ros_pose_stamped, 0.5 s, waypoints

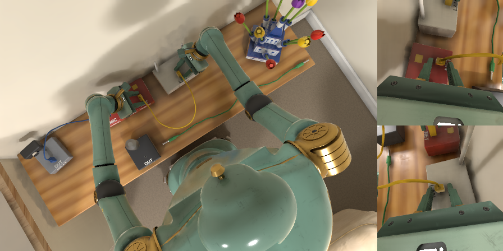R 481 -120 66, -2 63 -77, 100 4 0, 36. L 483 74 69, -4 -57 -82, -100 6 1, 36. Base. Camera 205 26 1227, 7 -5 -100, -54 -84 0
right_pose: {position: {x: 0.4810, y: -0.1203, z: 0.0663}, orientation: {x: -0.654, y: -0.678, z: -0.233, w: 0.242}}
right_gripper: {position: 0.0358}
left_pose: {position: {x: 0.4828, y: 0.0741, z: 0.0686}, orientation: {x: 0.657, y: -0.693, z: 0.201, w: 0.220}}
left_gripper: {position: 0.0358}
base: {forward: 0.0000, left: 0.0000, turn_left: 0.000}

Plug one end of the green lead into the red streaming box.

right_pose: {position: {x: 0.4808, y: -0.1306, z: 0.0845}, orientation: {x: -0.655, y: -0.679, z: -0.228, w: 0.241}}
left_pose: {position: {x: 0.4662, y: 0.0953, z: 0.1220}, orientation: {x: 0.662, y: -0.713, z: 0.154, w: 0.173}}
base: {forward: 0.0002, left: 0.0000, turn_left: 0.000}
